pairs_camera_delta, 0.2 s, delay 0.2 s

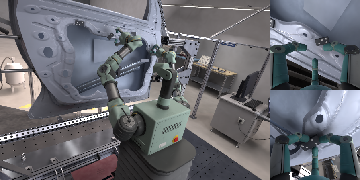R 167 -381 1589, -60 -39 70, 76 -56 34, 30, tips 0 -25 133, 18 10 132, -20 12 133. L -125 -402 1232, -55 -40 73, -54 84 5, 48, tips 0 32 133, 28 -16 133, -28 -16 132. Base. Camera 1775, 15 -91 -38

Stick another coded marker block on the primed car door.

R: position x=+15 y=+10 z=-18 grip=-15 thumb thumb_x=+0 thumb_y=+4 thumb_z=-2 index index_x=-1 index_y=+0 index_z=+0 middle middle_x=+3 middle_y=-3 middle_z=-2 | L: position x=+0 y=+0 z=+0 grip=+1 thumb thumb_x=+0 thumb_y=+0 thumb_z=+0 index index_x=-1 index_y=+0 index_z=+0 middle middle_x=+1 middle_y=+0 middle_z=+0
